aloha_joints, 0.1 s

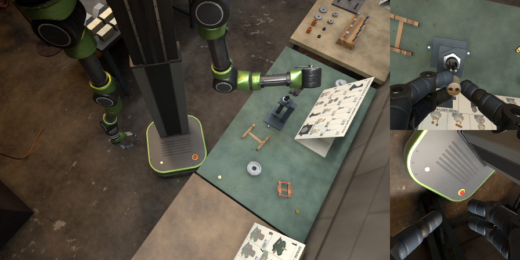R joints 101 -5 30 40 -40 95, 100 -252 645, -4 54 -84, -72 57 40, 29, tips 0 -24 145, 12 23 147, -12 23 146. L joints 71 6 103 -42 -92 -122, 135 654 1051, -11 -2 -99, -75 66 7, 7, tips 0 14 146, 12 -11 146, -12 -10 147. Torso joints 822. Base. Camera 694 78 2042, -40 5 -92, 16 99 -2
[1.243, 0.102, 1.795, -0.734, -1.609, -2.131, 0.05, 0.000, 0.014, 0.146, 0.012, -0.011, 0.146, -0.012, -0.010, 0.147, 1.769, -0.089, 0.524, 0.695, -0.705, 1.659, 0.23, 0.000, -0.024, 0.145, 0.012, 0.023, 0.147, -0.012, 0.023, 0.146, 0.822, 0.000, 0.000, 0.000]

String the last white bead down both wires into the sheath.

[1.267, 0.061, 1.808, -0.691, -1.544, -2.126, 0.00, 0.000, 0.011, 0.145, 0.012, -0.008, 0.146, -0.012, -0.007, 0.145, 1.769, -0.089, 0.524, 0.695, -0.705, 1.660, 0.23, 0.000, -0.024, 0.145, 0.012, 0.023, 0.146, -0.012, 0.023, 0.146, 0.822, 0.000, 0.000, 0.000]
